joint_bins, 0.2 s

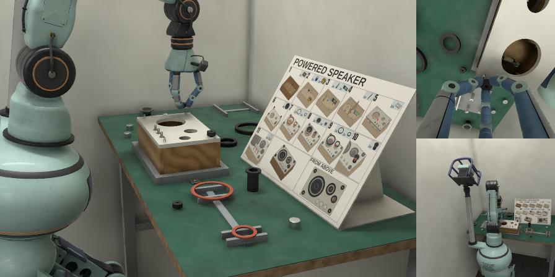R joints -9 0 129 -2 41 -160, 316 50 127, 0 0 -100, -98 18 0, 15, tips 0 -14 146, 14 8 146, -14 8 146. Torso joints 209. Base. Camera -87 -1248 481, 33 89 -32, 94 -34 0

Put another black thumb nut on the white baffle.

128 128 128 128 128 128 1 128 128 128 128 128 128 128 128 128 128 128 128 128
